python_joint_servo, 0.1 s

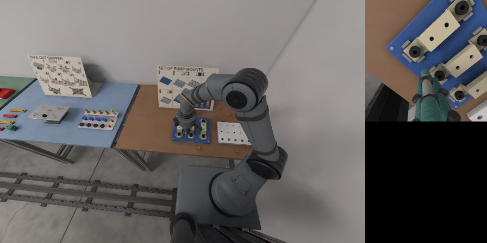R joints 47 -103 32 106 -13 49 -47, 373 184 921, 0 0 -100, 100 -1 0, 12. Torso joints 765. Base. Head 5 56. Camera 10 174 1587, 56 5 -83, 9 -100 0
arm.servo_j([0.825, -1.794, 0.565, 1.847, -0.227, 0.855, -0.818])
arm.gripper.move(0.012)
torso.move(0.765)
base.move(0.000, 0.000, 0.000)
head.move(0.086, 0.977)

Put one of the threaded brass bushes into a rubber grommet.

arm.servo_j([0.724, -1.737, 0.619, 1.743, -0.242, 0.902, -0.787])
arm.gripper.move(0.000)
